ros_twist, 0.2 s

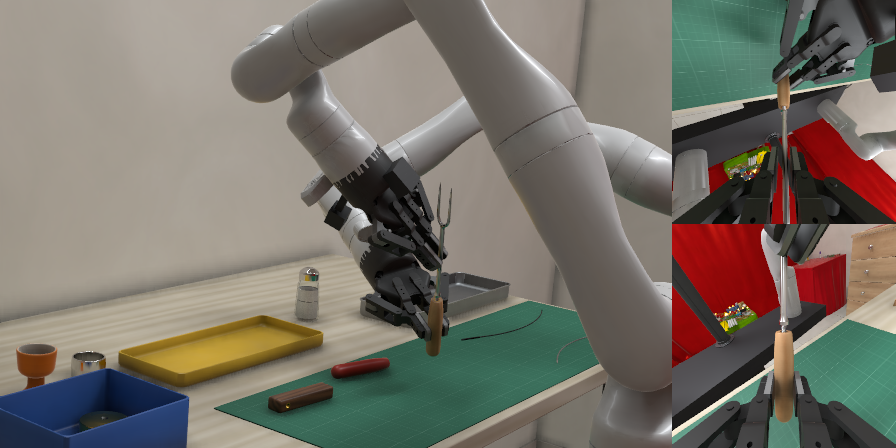R 419 21 97, -76 51 -40, 62 74 -25, 18. L 401 92 214, -57 -40 -71, 5 -89 46, 13. Camera -153 1389 501, 46 -87 -18, -87 -48 7

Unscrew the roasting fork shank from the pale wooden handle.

right_twist: {linear: {x: 0.000, y: 0.000, z: 0.000}, angular: {x: 0.00, y: 0.00, z: 0.00}}
right_gripper: {position: 0.000}
left_twist: {linear: {x: -0.006, y: -0.029, z: 0.009}, angular: {x: 0.30, y: -0.78, z: -1.57}}
left_gripper: {position: 0.013}
